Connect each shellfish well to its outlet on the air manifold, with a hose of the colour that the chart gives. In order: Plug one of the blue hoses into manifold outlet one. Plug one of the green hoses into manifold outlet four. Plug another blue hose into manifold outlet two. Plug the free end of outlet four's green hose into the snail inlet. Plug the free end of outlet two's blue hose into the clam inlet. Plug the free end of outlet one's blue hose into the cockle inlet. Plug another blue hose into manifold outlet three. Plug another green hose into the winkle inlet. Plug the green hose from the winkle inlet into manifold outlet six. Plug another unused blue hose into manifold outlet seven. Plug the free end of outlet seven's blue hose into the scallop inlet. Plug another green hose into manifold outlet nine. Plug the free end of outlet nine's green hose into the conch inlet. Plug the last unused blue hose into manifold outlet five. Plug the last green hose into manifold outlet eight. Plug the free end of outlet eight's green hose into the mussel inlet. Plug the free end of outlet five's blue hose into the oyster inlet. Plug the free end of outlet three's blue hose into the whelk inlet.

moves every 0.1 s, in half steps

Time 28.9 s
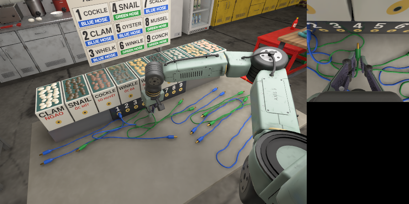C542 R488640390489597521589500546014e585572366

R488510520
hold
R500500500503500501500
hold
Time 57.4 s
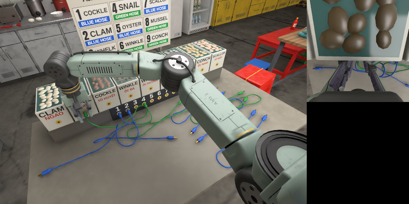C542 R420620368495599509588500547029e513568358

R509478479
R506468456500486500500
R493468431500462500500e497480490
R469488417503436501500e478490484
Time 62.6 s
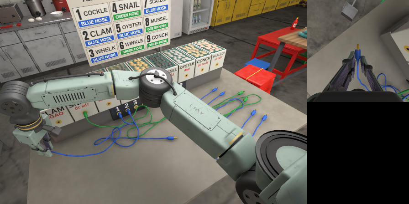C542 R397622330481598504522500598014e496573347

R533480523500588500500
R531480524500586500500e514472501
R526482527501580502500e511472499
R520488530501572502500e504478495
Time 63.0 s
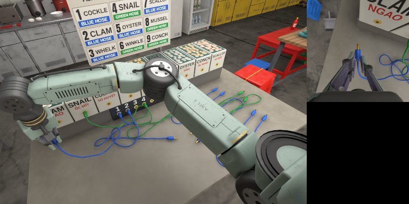C542 R403618336486598515573500568014e499567348

R505498543500556500500e496494493
R492506557500544500500e488506490
R484510556500524500500e484512491
R483512541e487512493
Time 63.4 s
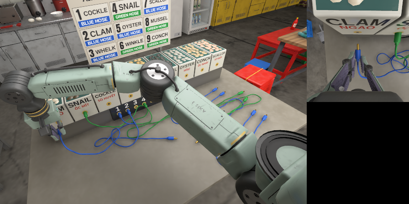C542 R401619346490598517588500547014e497567346

R489508522
hold
hold
hold
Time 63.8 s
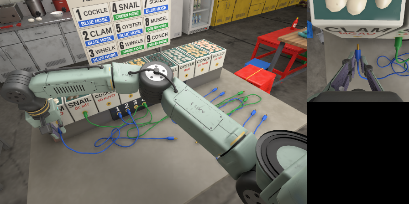C542 R400620348490598518588500547014e496568346

R500500500500502500500
R498500501
R492500511
R486498521499502498500
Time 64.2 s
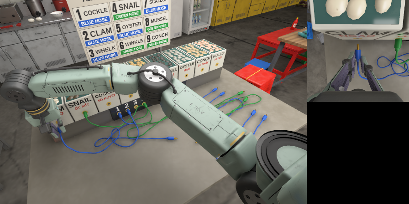C542 R399620350490598518589500546014e495569345

R485500524
R488500520
R490500519
R492500518
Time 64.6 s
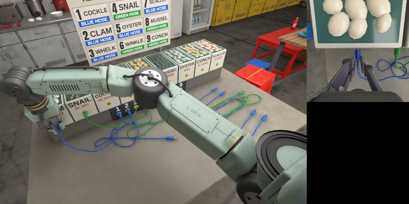C542 R397620354491598517589500545014e492570342

R491500521
R491500521
hold
hold
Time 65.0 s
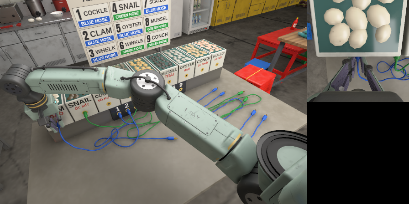C542 R396620355492598516589500546014e490571341

hold
R499500503
R504500498
R503500496
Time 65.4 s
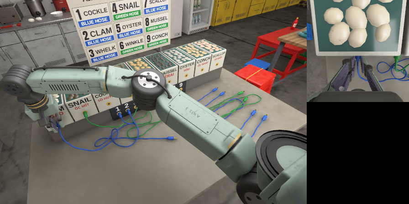C542 R396620355491598517589500546014e491571342

hold
hold
R504500498500500500515
hold
hold
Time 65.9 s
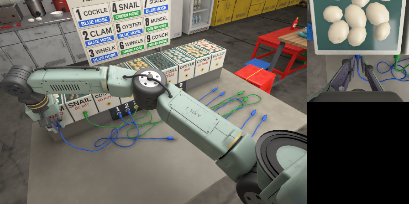C542 R396620355491598518589500546019e492571342

hold
hold
hold
R502492492
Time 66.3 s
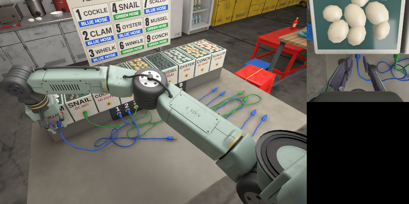C542 R396620355491598518589500546029e492571342

R509478479
R526464468500488500500e529468516
R550460462499464498500e556464538
R572470469499438498500e581472559
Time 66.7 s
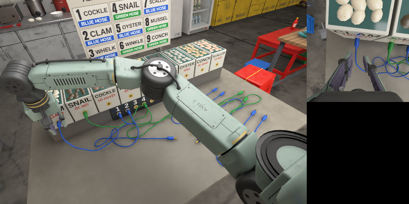C542 R404613348488598516580500560029e498566346

R585490484498416496500e598492570
R590508500498402496500e604510572
R590516504496396497500e598528566
R589518505496396497500e590534554
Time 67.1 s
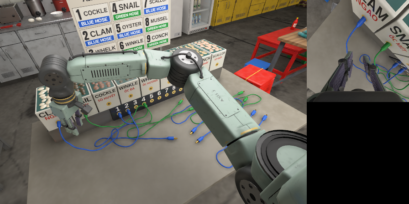C542 R422614348482598505523499597029e518566360

R590518507497394495500e583538544
R590518507500396496500e576540537
R590518507500396496500e571542530
R590520507500396496500e565540524
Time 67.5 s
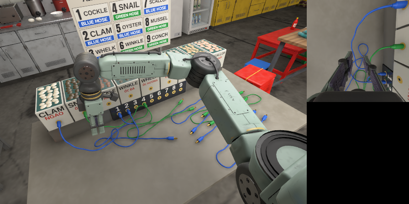C542 R441618349485599493451499587029e535574369

R590518507500396496500e558538519
R590518507501398497500e556540516
R588518508501398497500e551536511
R591520508503394496500e556516507
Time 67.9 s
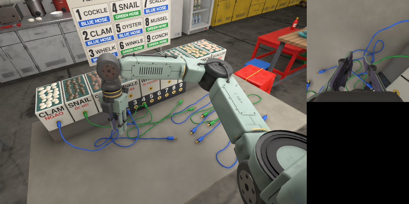C542 R459621351495599486405499531029e548582372

R588518508503396496500e560494502
R588516508502398499500e566474497
R588516508502400499500e567474494
R591518508502396499500e572478491
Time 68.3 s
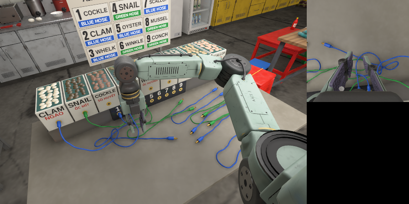C542 R478625353505599489409499458029e562579372

R589518509502398499500e569472486
R586518509502400499500e574486486
R583516508500402500500e570510487
R576520507500410500500e567532489
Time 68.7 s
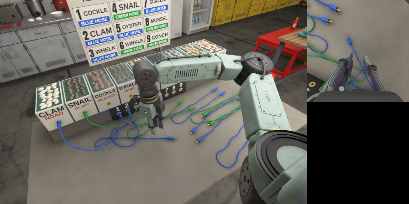C542 R496629354510599495459500409029e577577370

R567526507500422500500e561534488
R552532504500440500500
R529536503500464500500
R510530502
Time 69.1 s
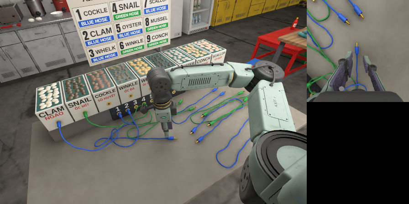C542 R505635355510600499495500400029e588584367

R503516501499496498500
hold
hold
R501518502
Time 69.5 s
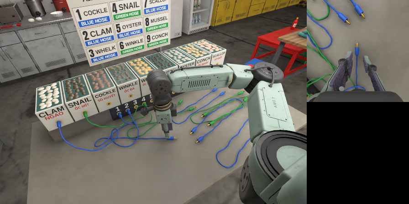C542 R505637356511599499495500400029e588586368

R500534504503502501500
R500540504501504502500
R501536502
R501532502e502512499
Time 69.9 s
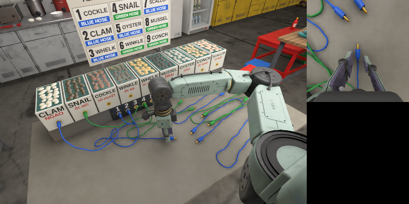C542 R505645356510599499494500400029e589590368

R500528500e502504499
R500516500e502500499
Re502500499
R500504500499500498471
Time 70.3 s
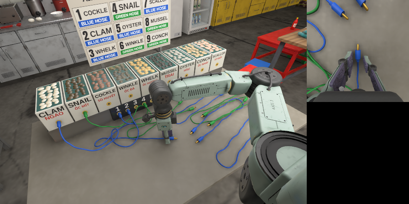C542 R505647356510600500494501400029e589590367

hold
hold
R501504497
R501504497
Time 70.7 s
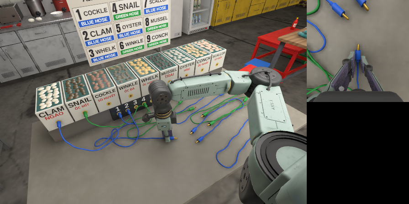C542 R505647356510599500493501400014e589590367

hold
hold
hold
R501496497
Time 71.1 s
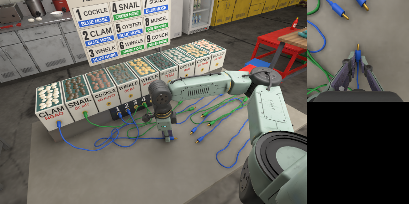C542 R505647356510599500493501400014e589590367

R501482497
R500464500
R500452500
R500452500
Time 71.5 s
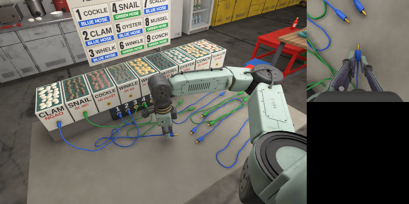C542 R505640356510599499494500400014e588588367

R500462500
R500474500
hold
hold
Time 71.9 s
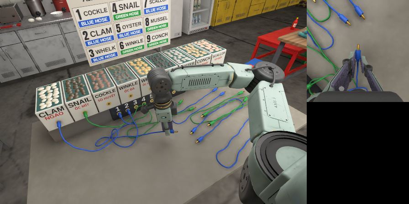C542 R505635356510599499494500400014e588585367

hold
R498480501500506500500
R494460501500514500500
R483458502500536500500e485464501
R474468502500560500500e479462502
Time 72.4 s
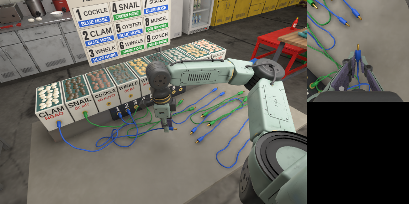C542 R504629356510599498481500402014e586581367

R468480503500578500500e474466502
R463488504500584500500e474472502
R461492503500586500500e476472502
R461490503500588500500e479472500
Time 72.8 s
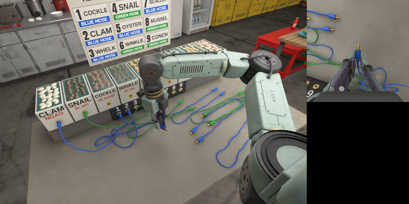C542 R496626357508599492430500429014e581574368

R463492504500588500500e483472498
R463492504498588501500e486472496
R462492505498586501500e486472496
R462492505500586500500e488472495
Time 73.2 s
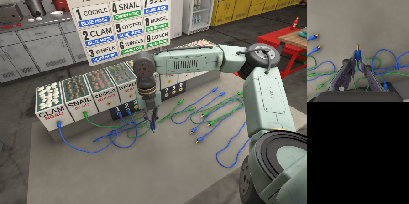C542 R488624358502599488401500484014e577569367

R462492505500588500500e487468493
R463492504501588502500e488488499
R463492504499586503500e488502504
R462492505499586503500e485496501
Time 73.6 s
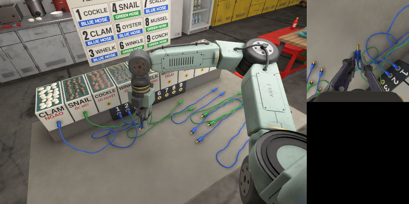C542 R480622358494599489411500546014e574565367

R463492506498588501500e482504505
R462490505500588500500e481498503
R462492505501588502500e478502505
R464492505501586502500e474496502
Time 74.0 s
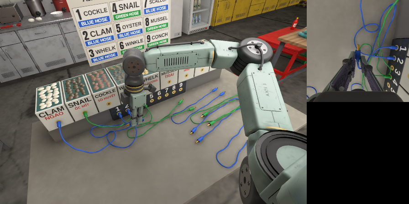C542 R472621359488599494456500590014e570565368

R463492506501588502500e472504506
R463492506500588500500e463498504
R463492504498588501500e460504505
R463492504501586502500e461498503
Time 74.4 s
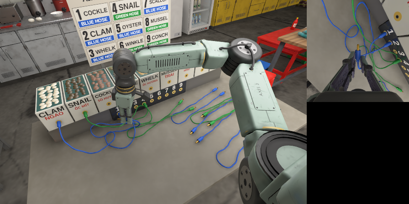C542 R465619361487599502518500598014e562565369

R464492505501586502500e457494500
R464492505501584502500e451502501
R466494509501576502500e454498499
R468498517501564502500e456488494
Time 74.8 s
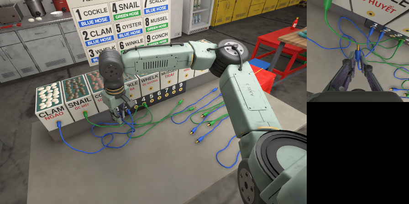C542 R457618362490599510570500571014e553565369

R463504533500550500500e458490493
R460512548500538500500e457502496
R465516550501522502500
R478514539503508501500
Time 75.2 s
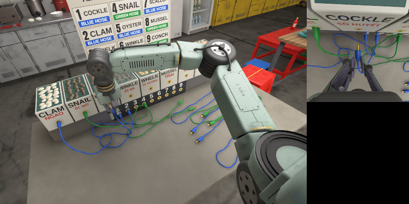C542 R449620370493599512587500549014e544564368

R489506522
hold
R501500502
hold
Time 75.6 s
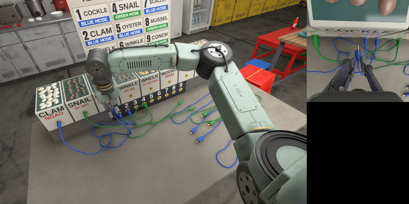C542 R448620373493599514588500548014e542565368

hold
hold
R492500511497502499500
R484498522495504498500
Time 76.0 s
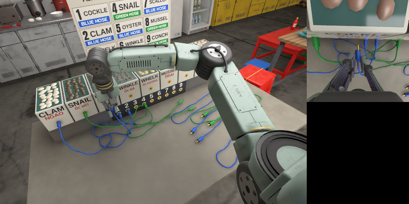C542 R447620375494599512588500547014e542566368

R484500525
R487500523
R491500521
R490500519
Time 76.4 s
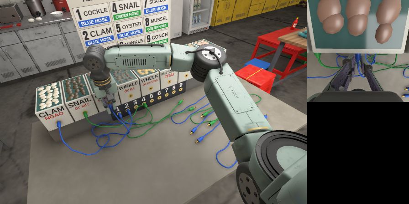C542 R445620379494599511588500547014e538567368

R490500519e492498498
R490500519e492496498
R492500518
hold
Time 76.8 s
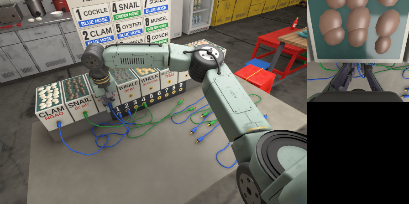C542 R444620381495599510588500547014e536567367

hold
R499500503
R501500497
hold
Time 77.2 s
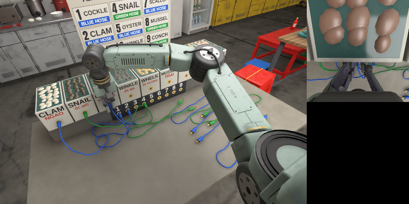C542 R444620381494599511588500547014e537567367

R501500497
hold
hold
R501500497500500500516
hold
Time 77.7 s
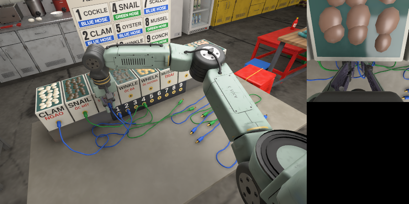C542 R444620380494599511588500547018e537567367

hold
hold
hold
hold
Re503490496
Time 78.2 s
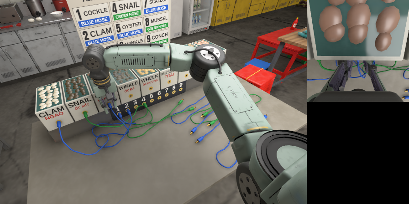C542 R444620380494599511588500547030e537567367

Re502476492
Re501466488
R503494496e503470489
R508482485e512486496
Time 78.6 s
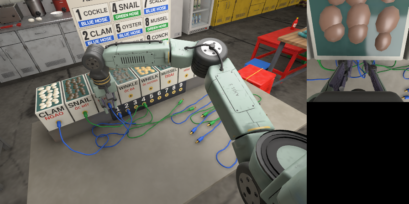C542 R444620380494599511588500547030e538561365

R522470473e523504506
R547462464500506500500e542510511
R573464463500512500500e567514514
R600480476500518500500
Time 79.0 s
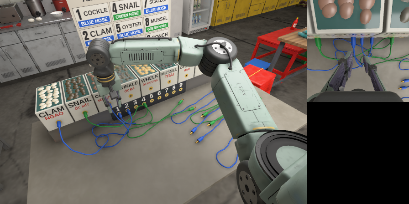C542 R453613374494599512590500543030e547563367

R617498490500524500500
R624510500499528498500
R625514501499528498500e615500486
R628516502499528498500e619500477
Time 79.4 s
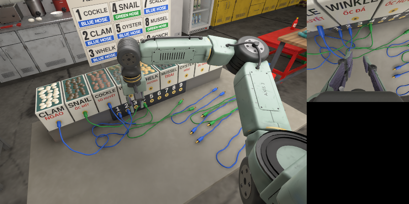C542 R478614373496599514597501526030e570563367

R626514503499528498500e617502469
R624514504499528498500e614506462
R626516503499528498500e612508454
R628516502499528498500e611512445
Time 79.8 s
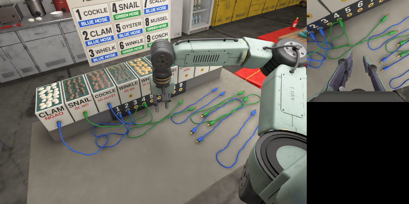C542 R504617373498599515600501506030e595564359

R625516501499526498500e605514437
R626516503499528498500e601518430
R624514502499528498500e596518424
R624516504499528498500e589506412
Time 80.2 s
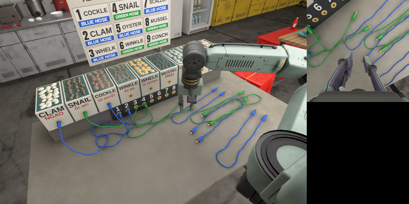C542 R530620374501599515599501487030e617568345

R626516503499528498500e582502402
R625514501499526498500e573512402
R624514502501526497500e565520404
R622516503501528497500e556520405
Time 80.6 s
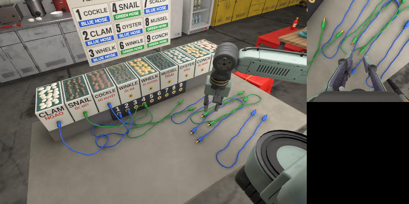C542 R557623375504599515595501468030e633571324

R622516503501528497500e546522408
R624514504501528497500e540524409
R624514502499526498500e531520413
R624514502500526500500e521520421
